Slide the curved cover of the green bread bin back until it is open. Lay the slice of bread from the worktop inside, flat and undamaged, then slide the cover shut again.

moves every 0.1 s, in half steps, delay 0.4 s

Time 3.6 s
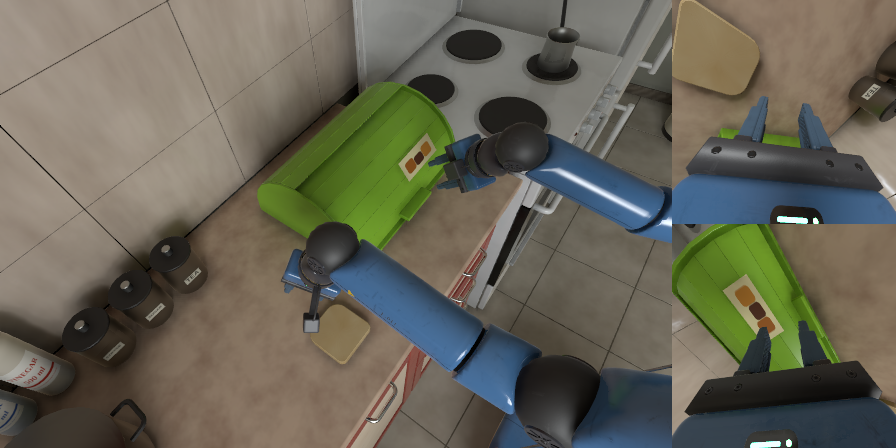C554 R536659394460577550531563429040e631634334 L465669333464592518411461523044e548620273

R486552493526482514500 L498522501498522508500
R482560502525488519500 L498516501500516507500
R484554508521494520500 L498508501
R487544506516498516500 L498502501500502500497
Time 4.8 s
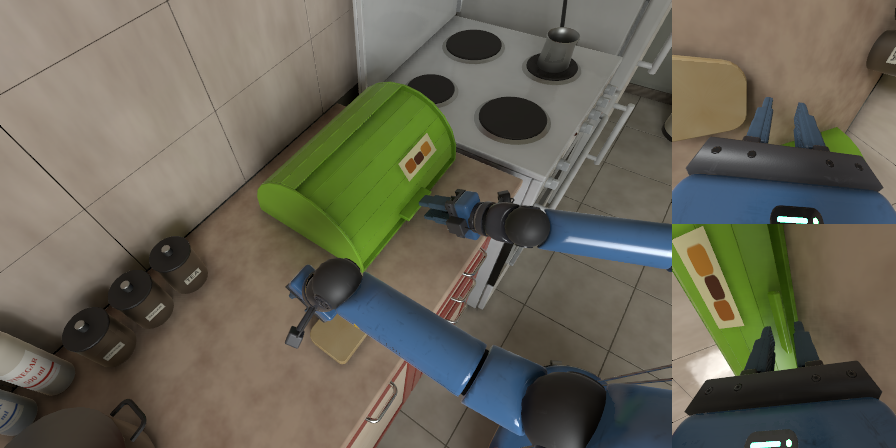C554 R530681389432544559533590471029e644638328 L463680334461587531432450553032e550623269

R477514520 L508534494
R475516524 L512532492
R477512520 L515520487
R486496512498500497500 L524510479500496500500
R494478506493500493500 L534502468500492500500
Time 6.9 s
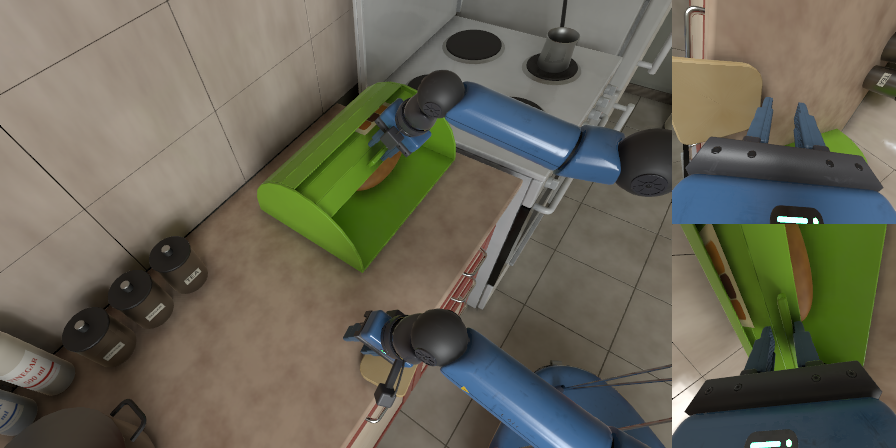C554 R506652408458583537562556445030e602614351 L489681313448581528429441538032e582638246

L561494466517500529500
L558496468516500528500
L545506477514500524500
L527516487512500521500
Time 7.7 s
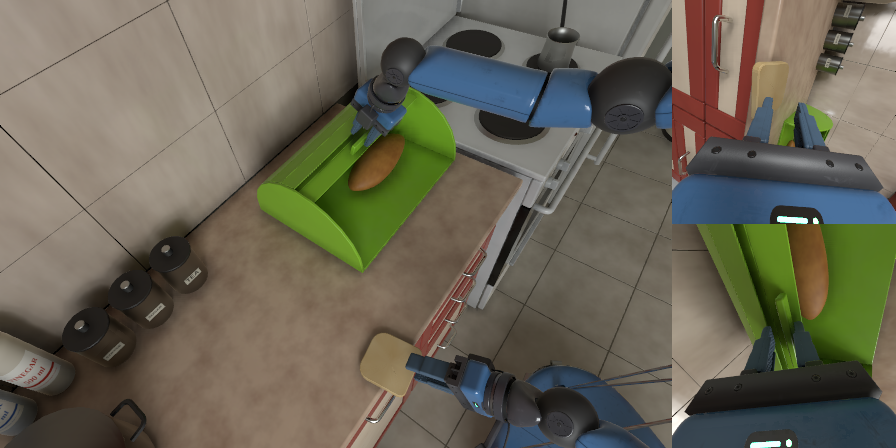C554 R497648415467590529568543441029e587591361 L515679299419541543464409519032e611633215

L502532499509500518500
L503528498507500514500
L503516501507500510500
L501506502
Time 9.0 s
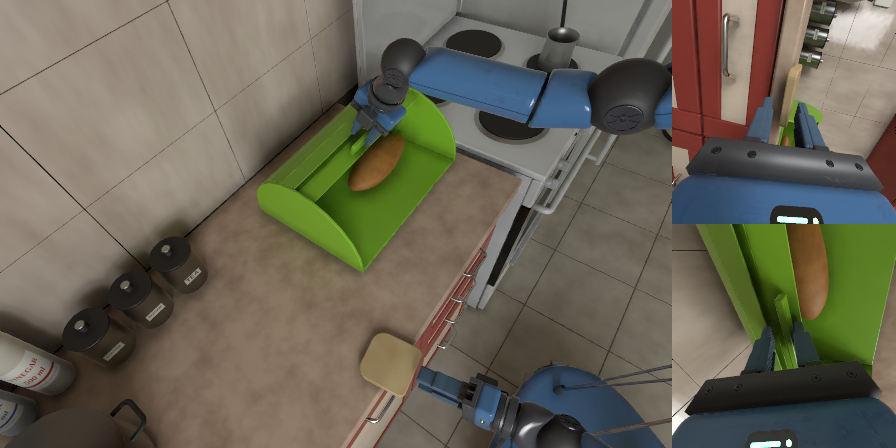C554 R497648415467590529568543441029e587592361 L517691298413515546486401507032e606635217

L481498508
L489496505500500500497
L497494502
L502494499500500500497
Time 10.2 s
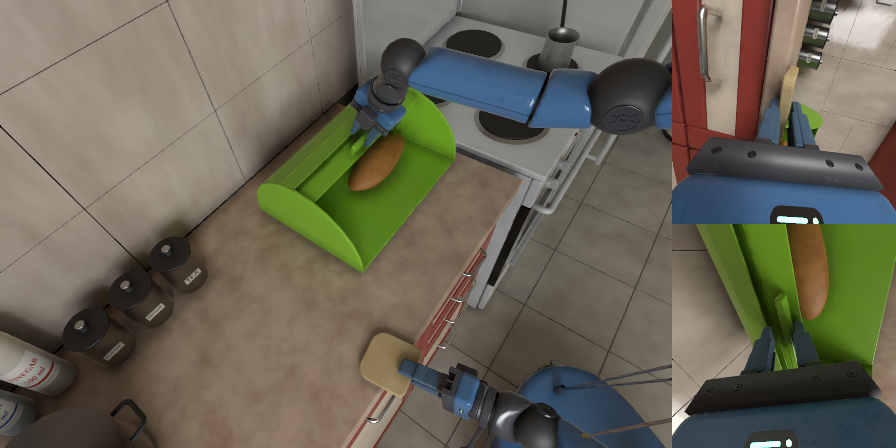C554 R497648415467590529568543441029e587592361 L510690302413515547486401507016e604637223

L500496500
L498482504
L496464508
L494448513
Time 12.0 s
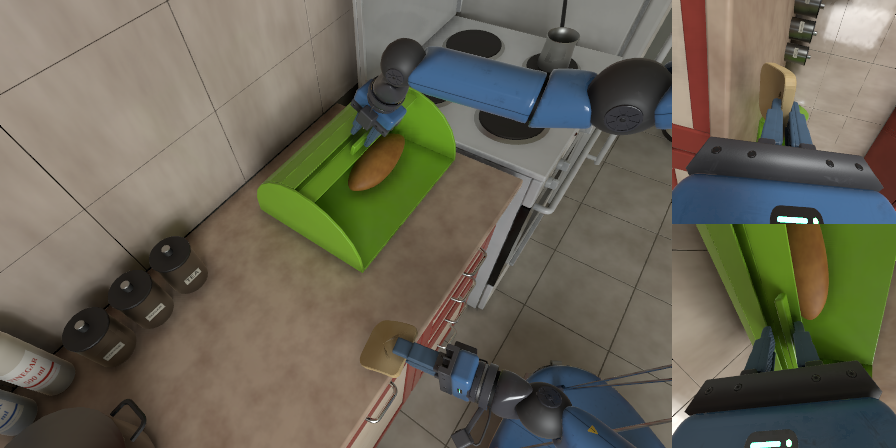C554 R497648415467590529568543441029e587592361 L507673306413515547486401507011e606636221

L529492601498512497500
L528490602498512497500
L522490601498510497500
L506492602498510497500
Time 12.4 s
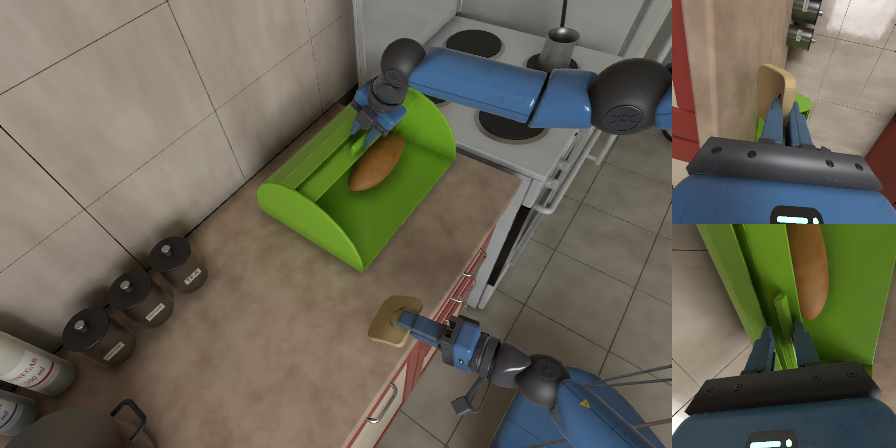C554 R497648415467590529568543441029e587592361 L511671321415516551486401508011e599637225

L486496601498508497500
L466500593498506497500
L450502584498504497500
L436504574498502497500
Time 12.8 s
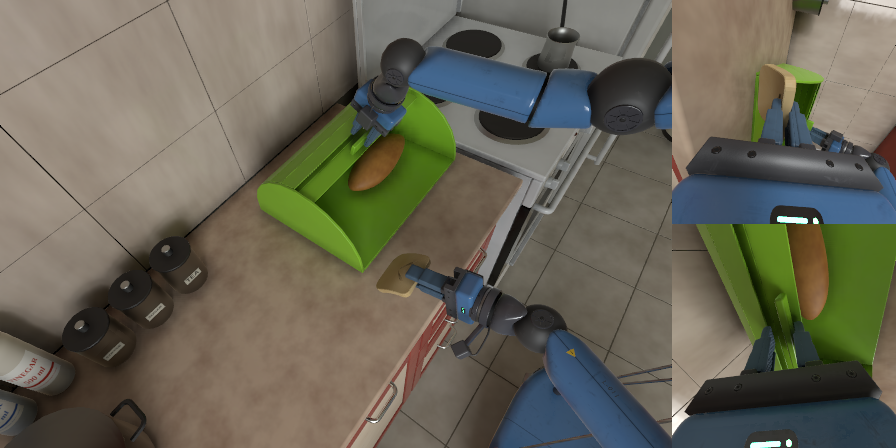C554 R497648415467590529568543441029e587592361 L517669343420519557484402511011e592639237

L430504568498500497500
L426504566498500497500
L430506564498500497500
L437514557496500493500
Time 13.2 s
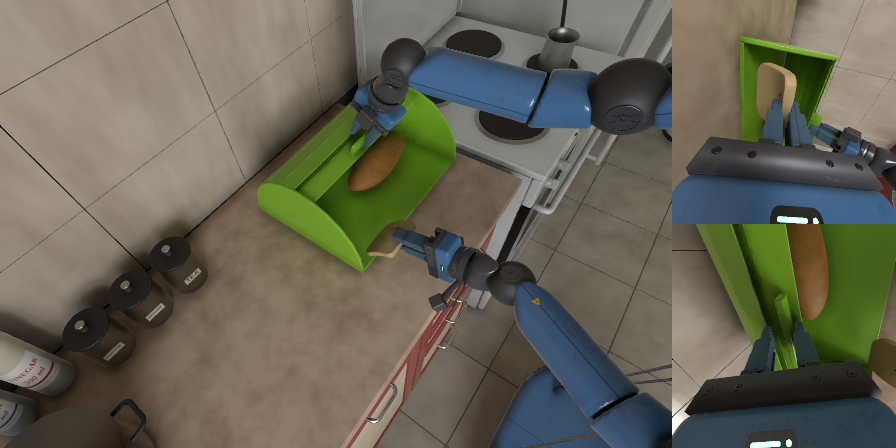C554 R497648415467590529568543441029e587592361 L510669364423522560483402513011e584637257

L451524545491500489500
L476536521487500485500
L500544500484500480500
L511540491483500478500
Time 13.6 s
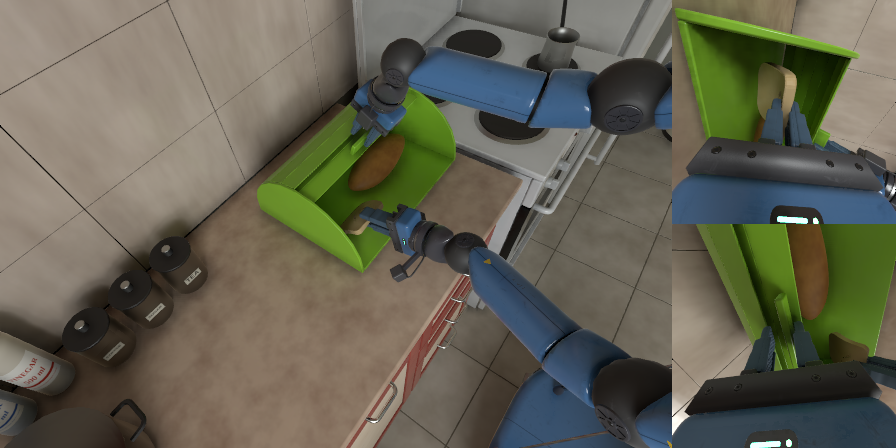C554 R497648415467590529568543441029e587592361 L494670379423524560481403515011e572628277

L513528491484500480500
L510522493486500483500
L507516496489500488520
L503508498496500493500
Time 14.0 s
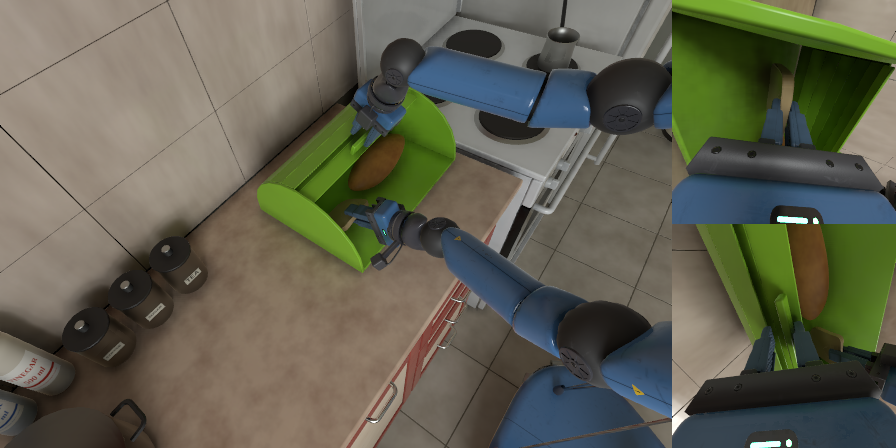C554 R497649415467590528568543441029e587592361 L488678384427538557470407523011e565620288

hold
hold
hold
hold
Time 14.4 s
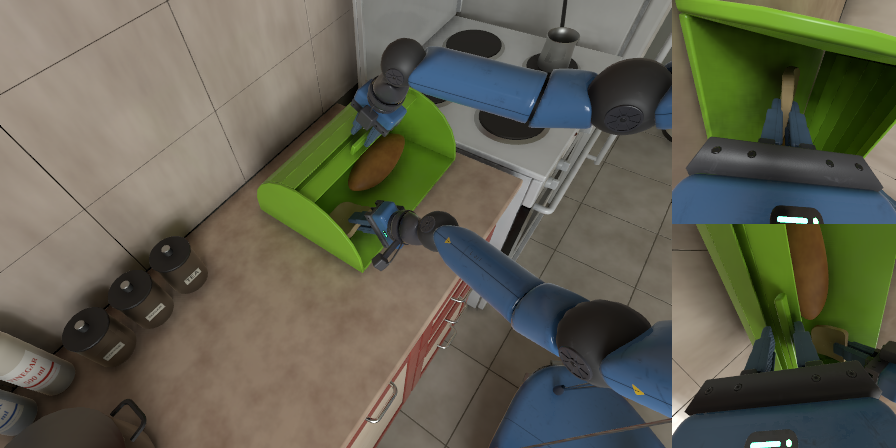C554 R497648415467590529568543441029e587592361 L490683383432552552459415532011e564619288

L500498500499500498500
L500500500492500491500
L499502498486500483500
L503504498483500478500
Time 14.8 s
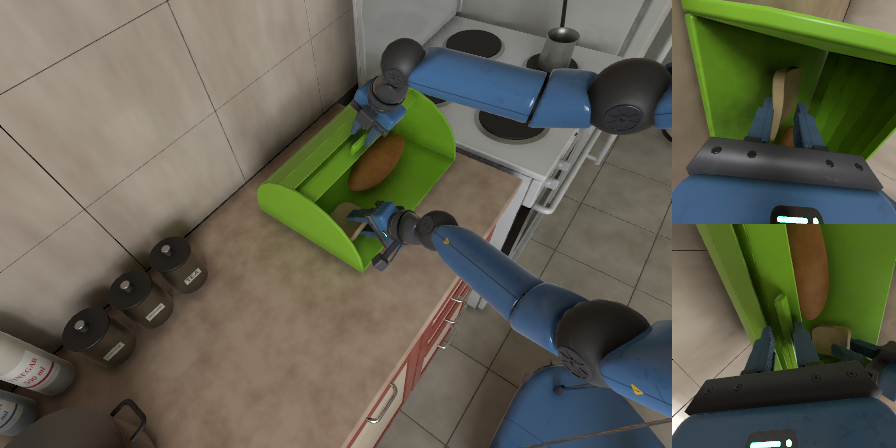C554 R497648415467590529568543441029e587592361 L490683383433553552458415532031e564619288

L508504494482500476500
L517502489485500481500
L524498482489500488500
L535494474497500495500
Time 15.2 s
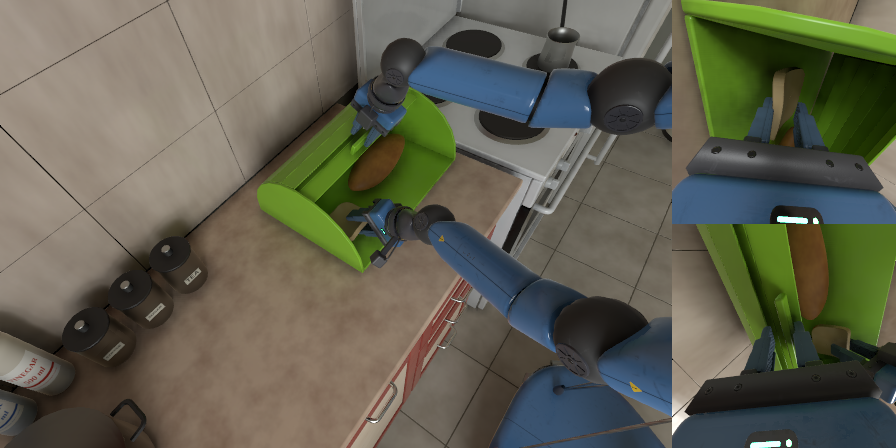C554 R497648415467590529568543441029e587592361 L490683383436558550454419536031e563618289

L546488464505500504500
L556482455511500512500
L559476451511500517500
L553476457511500517500
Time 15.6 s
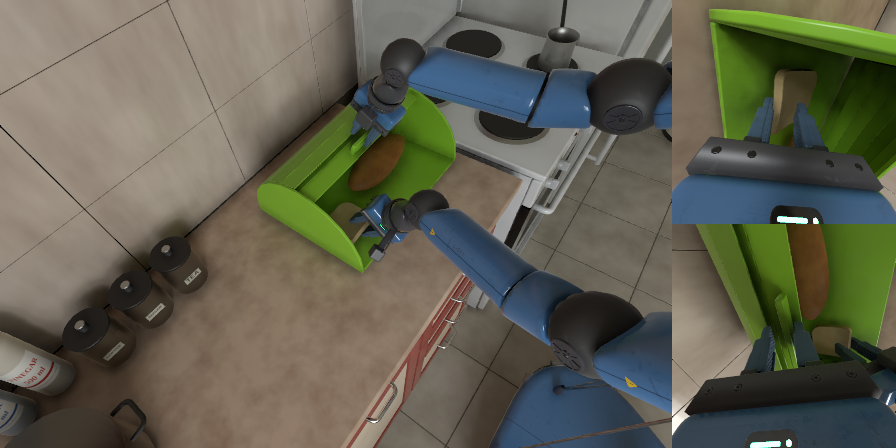C554 R497649415467590528568543441029e587592361 L493684380446573541442432545031e563618289

L541482468511500512500
L524490482
L506496494502500503500
hold
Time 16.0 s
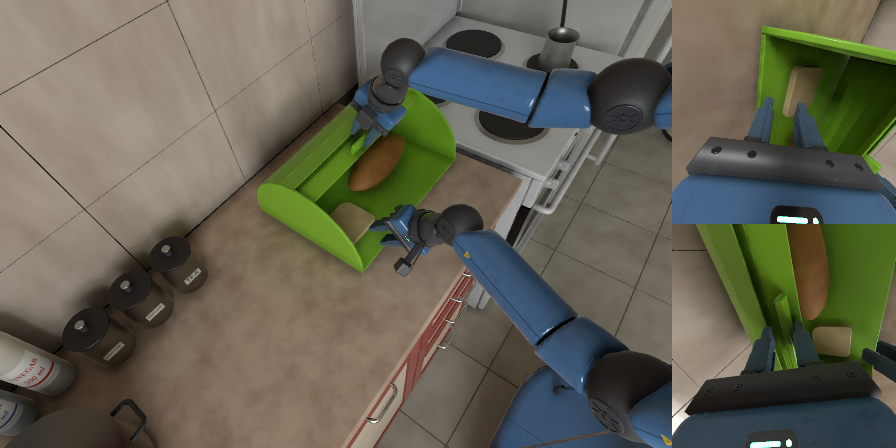C554 R497648415467590528568543441029e587592361 L503681373443569545446427542031e574630274

hold
R512502489503500505500 L502488474500500500514
R527506479508500509500 L501476444500500500535
R539512469511500512500 L501466420
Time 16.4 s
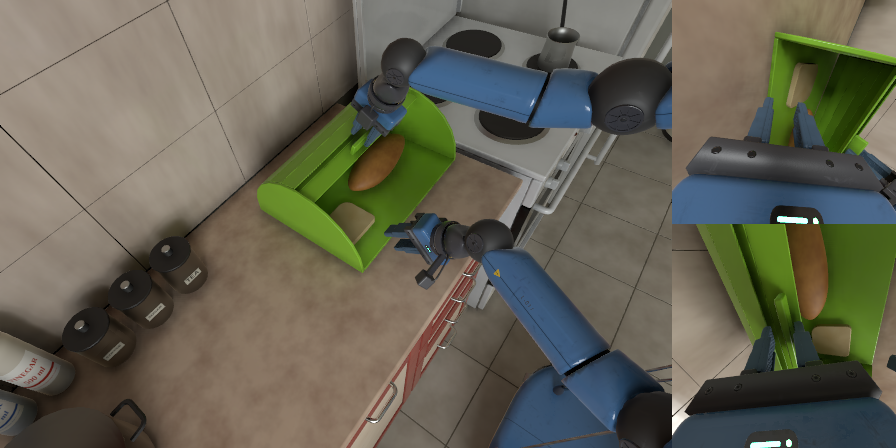C554 R497648415467590529568543441029e587592361 L510677367438562549451421538031e579634266

R543514464513500515500 L500458411500500500540
R548526460516500516500 L501458408500500500535
R550536459517500518500 L500462413500500500531
R548544460518500519500 L499470431
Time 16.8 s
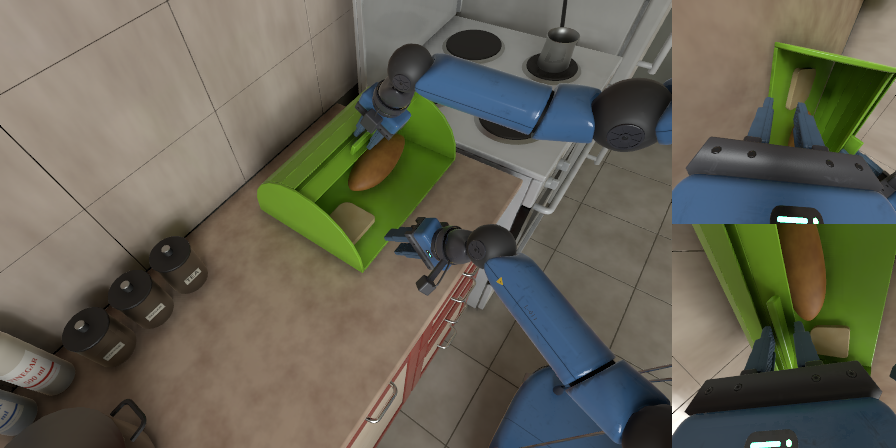C554 R500649414464588531566547442029e592601358 L510676361438562549451421538034e581636260

R546550464518500519500 L499478452
R541556468516500520500 L498490475
R538560470515500519500
R534564475517500518500
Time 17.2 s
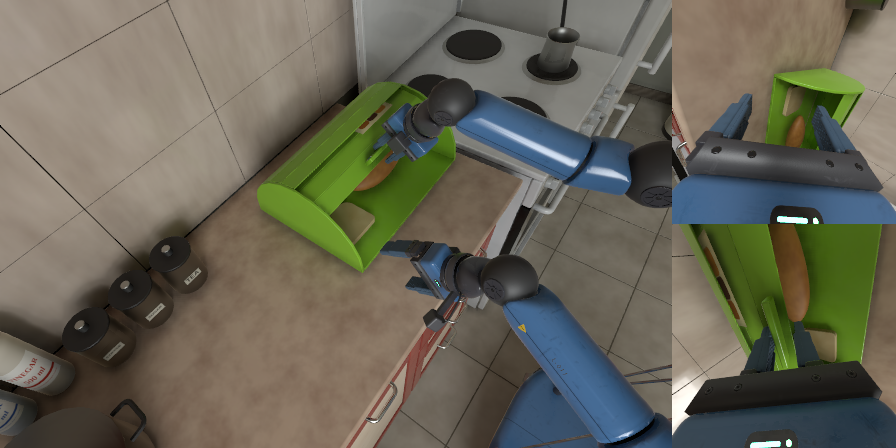C554 R510654405454579541559561448030e608620347 L511667342438562549451421538092e587638245

R527566479518500519500
R520566484515500519500
R515560487513500515500 L500498500
R511550491511500512500
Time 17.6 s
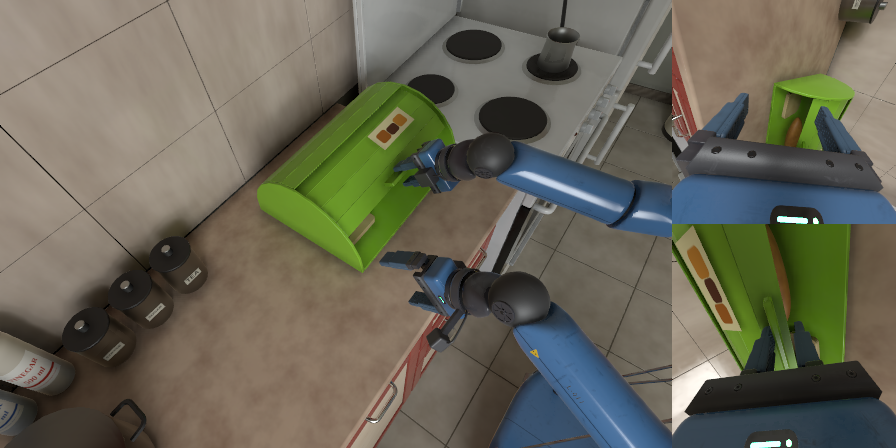C554 R519665398443565550549576457030e626632337 L511664335438562549451421538094e590639240

R507540493508498509500
R504528495504498507500
R504518495502500503500
R509502492
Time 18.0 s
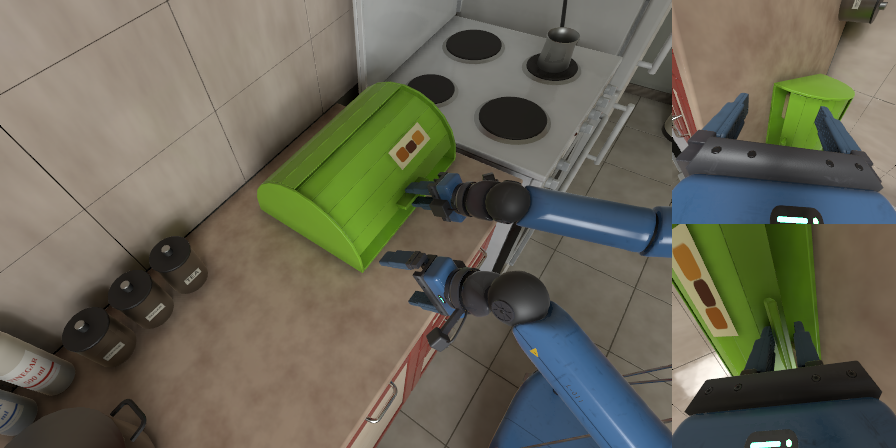C554 R524677395436552557539585466030e635636332 L511664335438562549451421538094e590639240

R517486486500500500504
R528470477
R540462470498500497529
R552450470497500495500
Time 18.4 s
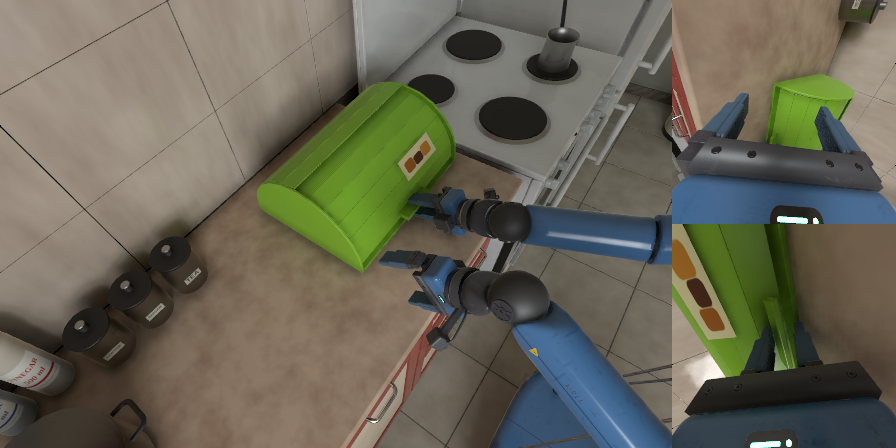C554 R525685394432544559533590471029e636636332 L511664335438562549451421538094e590639240

R559442473494500494540
R558442475494500494528
R556446479496500493527
R547456483496500493500
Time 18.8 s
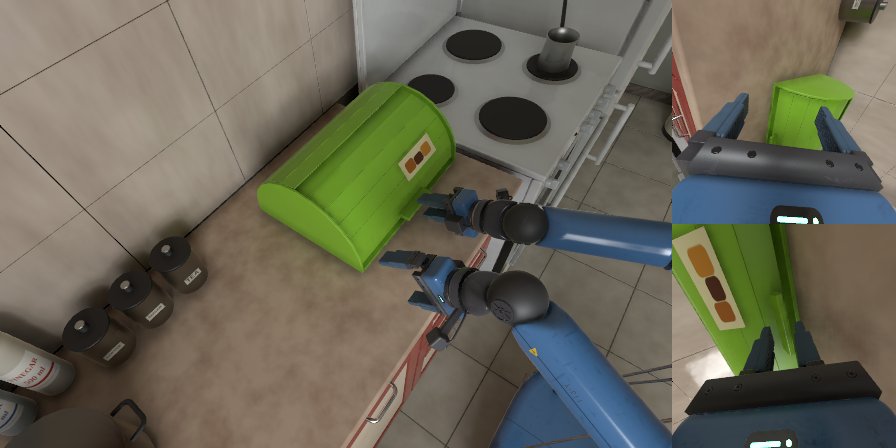C554 R530680390433545559534589471031e645638328 L510664335438562549451421538094e590639240

R534466487 L500500500
R517482493499500498500
hold
hold
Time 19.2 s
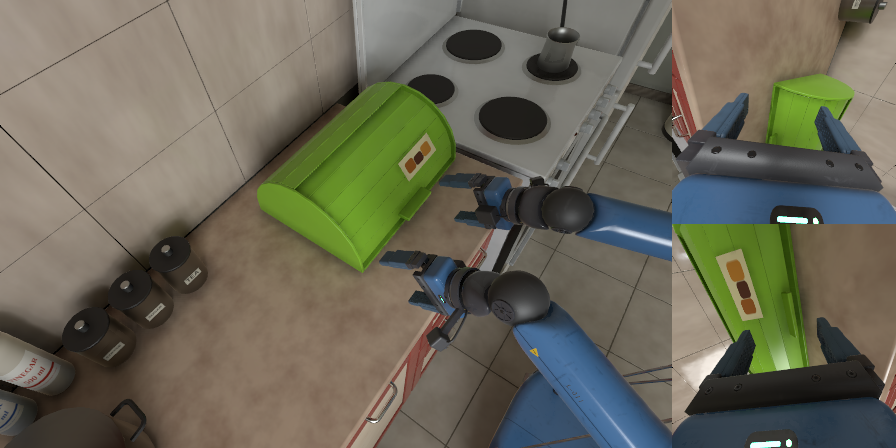C554 R544667383435551556538586467094e657639324 L511664335438562549451421538094e590639240

hold
hold
hold
hold
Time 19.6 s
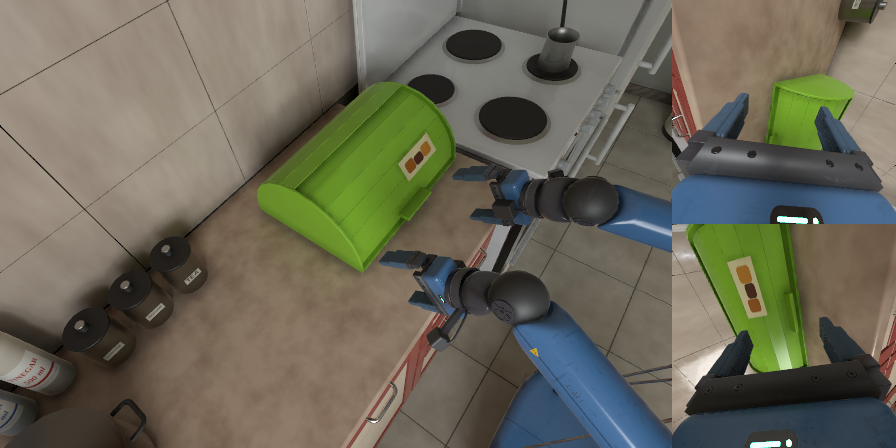C554 R548663381436553555540585465094e661639322 L511664335438562549451421538094e590639240

hold
hold
hold
hold
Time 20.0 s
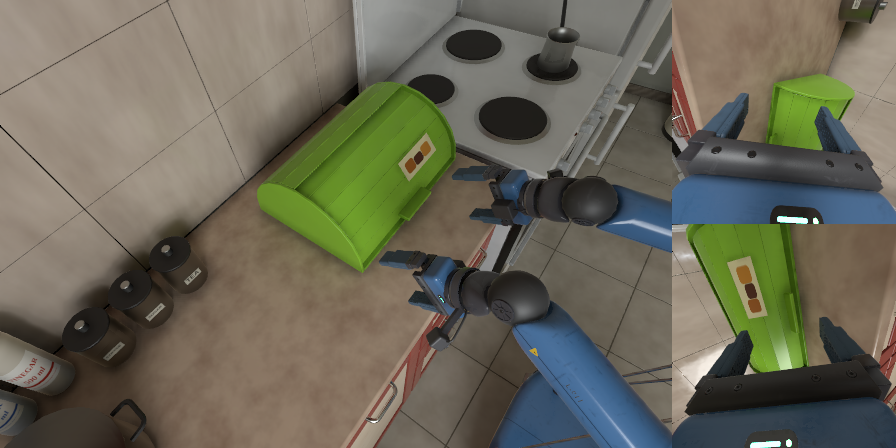C554 R548663381436553555540585465094e661639322 L511664335438562549451421538094e590639240

hold
hold
hold
hold
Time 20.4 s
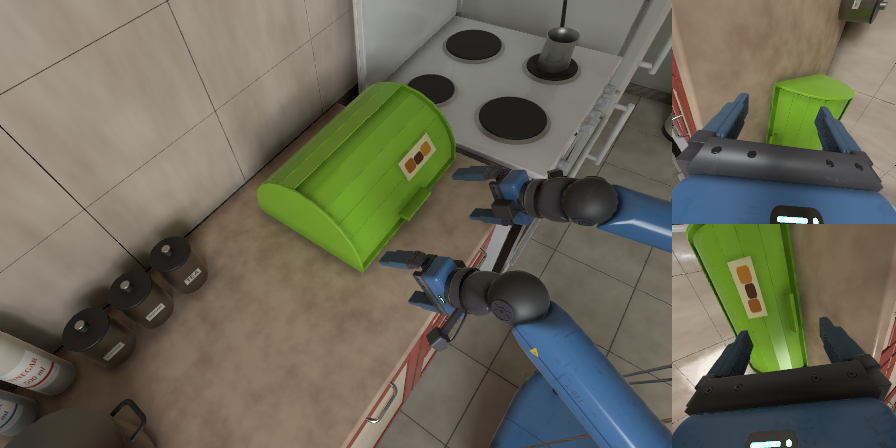C554 R548663381436553556540585465094e661639322 L511664335438562549451421538094e590639240

done
